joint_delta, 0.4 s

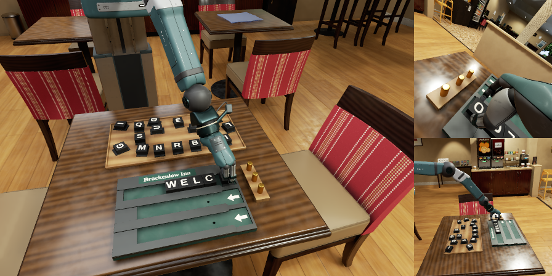R joints -16 89 54 1 17, 726 219 794, -4 17 -99, 100 5 -3, 22, tips 15 20 124, 15 70 126, 7 45 64. Torso joints 805. Camera 1182 -1 1328, -74 25 -62, 32 95 1

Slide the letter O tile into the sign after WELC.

R503498511484495485t501507499i501494499m500500500
